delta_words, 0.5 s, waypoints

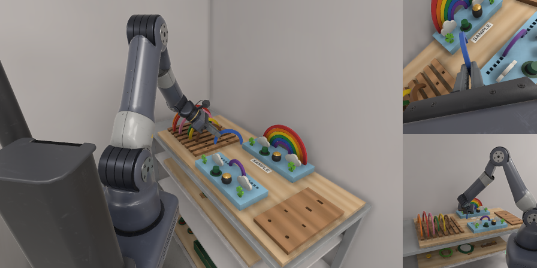R 65 499 890, 75 66 -2, -3 0 -100, 8. Base. Camera 640, -1 49 87, 100 1 0

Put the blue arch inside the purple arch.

R right 29 up 9 near 58 cw 33 close 8
